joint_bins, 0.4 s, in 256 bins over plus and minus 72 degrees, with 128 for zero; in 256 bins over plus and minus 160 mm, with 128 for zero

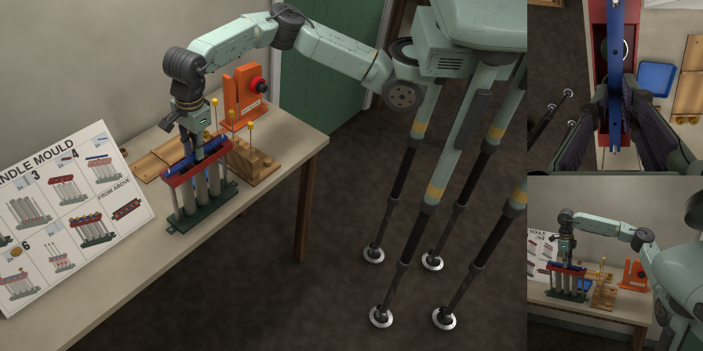R joints 18 108 -85 78 -73 98 12, 755 230 219, 0 0 -100, 78 -63 0, 16. Torso joints 610. Base. Camera 525 1042 1003, 5 -69 -73, -100 -8 1

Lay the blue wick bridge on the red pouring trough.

128 128 128 128 128 128 128 55 128 128 128 128
